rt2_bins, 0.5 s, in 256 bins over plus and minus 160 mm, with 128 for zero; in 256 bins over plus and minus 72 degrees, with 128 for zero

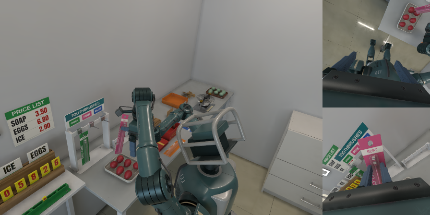R 541 -176 281, 96 -17 -23, -26 -83 -49, 23. L 294 117 475, 0 0 -100, 0 -100 0, 110. Base. Camera -9 734 1040, 31 -81 -50, -92 -39 8

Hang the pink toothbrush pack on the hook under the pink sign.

0 160 160 135 78 115 136 207 128 128 128 128 128 128 0 128 128 128
